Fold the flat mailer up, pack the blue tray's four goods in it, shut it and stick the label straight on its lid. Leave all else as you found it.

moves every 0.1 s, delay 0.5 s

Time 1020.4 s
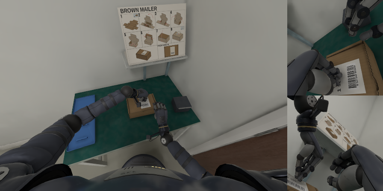C552 R521641337480534592494406534013t515533625i521561625m504561625r487561622l472564610e579630224 L501654356503599511417509445000t514456622i523448626m504450625r488450622l473448609e416606290 E500552

L504493481499504500500
R502499500 L505503478
L502511485
L500512494
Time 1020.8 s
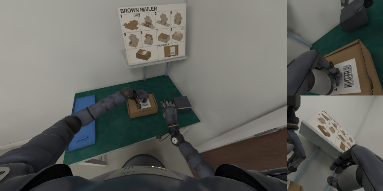C552 R533634336480537590493407537013t515533625i521561625m504561625r487561622l472564610e588626219 L501655355502599512417509445000t514456622i522448626m504450625r488450622l473448609e416607289 E500552

hold
L500503500
hold
hold
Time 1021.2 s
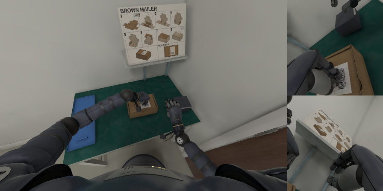C552 R538632335481537591492407537013t515533625i521561625m504561625r487561622l472564610e592623217 L503653348503599512415509449000t513456622i522449626m504450625r488450622l473448609e414608287 E500552

Rt500492500i500508500m500508500r500508500l500507500 L498486498501499498500t500501500i501498501m500499500r499497500l499497500
Rt500486500i500514500m500514500r500511500l500513500 L494470496501498496500t500512502i501487503m500490501r499488501l498490501
Rr500511500l500511500 L486467491500497495500t499522501i501480501m499482500r500483501l499485501
Rr500508500l500507499 L478476485498497496500t500524501i500479501m500479501r500482500l500484500
Rr500504500 L473482482496497498500i499484499m500485500l501489499
Rl500501500 L471485480495496499500t501507500i499493498m501492499r500491499l501491499
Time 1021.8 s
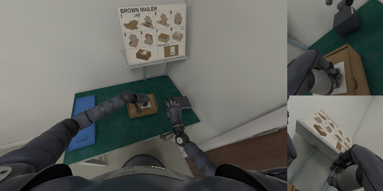C552 R538632335481537591492407536013t515533625i521561625m504561625r487561622l472564610e592623217 L503655348503599512415509449000t513457622i522450626m504450625r488450622l473448609e414609286 E500552

L470486480495496500500l500493499
L470486480495496501500
L471486481495496501500l500498500
L474488482496497501500t501499501
